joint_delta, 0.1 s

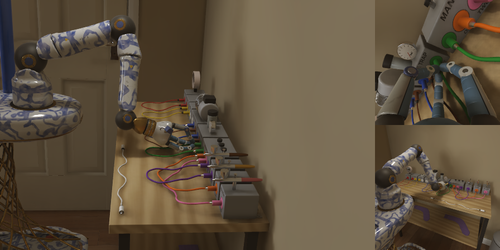R joints -4 64 -29 117 -18 -76 -151, 641 -124 40, 94 1 -34, -34 2 -94, 3, tips 0 -3 142, 9 8 145, -9 9 144. Torso joints 531. Base. Camera 422 -1585 660, 13 93 -35, 99 -11 6

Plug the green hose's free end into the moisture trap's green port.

R509507510489507492489516t500514491i473481479m528480479 B501500500
